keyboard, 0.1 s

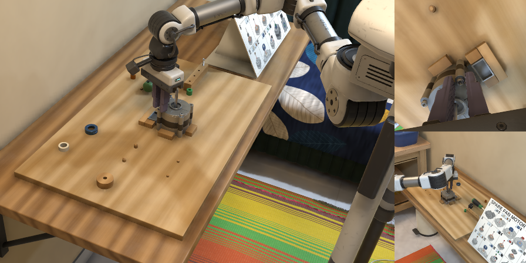R -23 800 1158, 0 100 0, -70 0 71, 16. Base. Camera 898, 6 60 80, 100 -9 0

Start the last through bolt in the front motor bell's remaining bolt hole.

> r6 z7
